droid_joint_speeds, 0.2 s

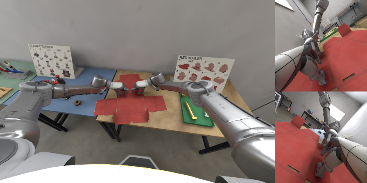R joints 67 18 -103 41 -6 53 65, 650 78 21, -8 36 -93, -17 92 36, 14, tips 16 29 123, 18 71 124, 7 47 80, -11 43 71. L joints 51 53 -87 71 -14 39 66, 632 177 20, 6 -36 -93, -18 92 -36, 12, tips 16 -31 123, 18 -71 123, 7 -47 80, -11 -44 71. Torso joints 775. Base. Head 6 50. Camera 134 10 669, 64 7 -77, 11 -99 0

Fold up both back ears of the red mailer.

[-0.01, 0.05, 0.06, 0.05, 0.03, 0.03, -0.04, 0.85, 0.000, 0.000, 0.000, 0.000, 0.000, 0.000, 0.000, 0.000, 0.000, 0.000, 0.000, 0.000, -0.02, 0.03, 0.05, 0.02, 0.04, 0.07, -0.03, 0.86, 0.000, 0.000, 0.000, 0.000, 0.000, 0.000, 0.000, 0.000, 0.000, 0.000, 0.000, 0.000, -0.002, 0.000, 0.000, 0.00, 0.00, 0.00]
